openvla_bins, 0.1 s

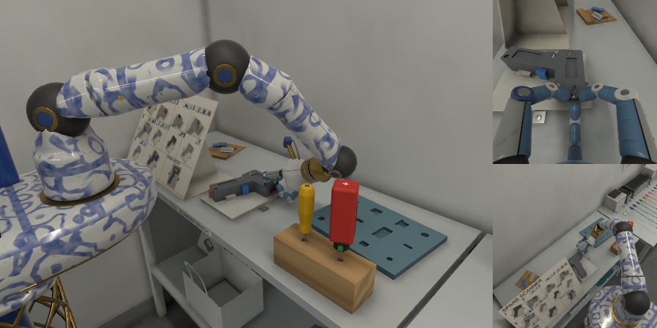R 81 52 968, -50 22 84, 86 20 46, 15, tips 0 -16 132, 13 8 131, -13 8 131. Base. Camera 1303, -5 -91 -42

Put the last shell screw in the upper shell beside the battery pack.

127 128 129 128 128 128 22 128 128 128 128 128 128 128 128 128 128 128 128
